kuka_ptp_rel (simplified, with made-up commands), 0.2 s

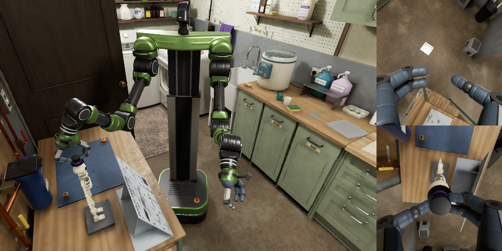R joints 15 51 84 -19 -100 -159, 693 -421 421, -3 1 -100, -69 72 3, 26, tips 0 -21 128, 12 22 130, -12 21 130. L joints 0 45 77 7 -61 140, 843 251 367, 44 29 -85, 82 -52 24, 40, tips 0 29 129, 12 -28 131, -12 -28 130. Torso joints 676. Base. Camera 1363 72 1069, -83 -2 -55, -4 100 2

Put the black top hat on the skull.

R: PTP_REL {A1 -0.02, A2 -0.35, A3 -0.01, A4 0.01, A5 0.34, A6 0.14}
R: GRIP(10.7)
L: GRIP(40.1)
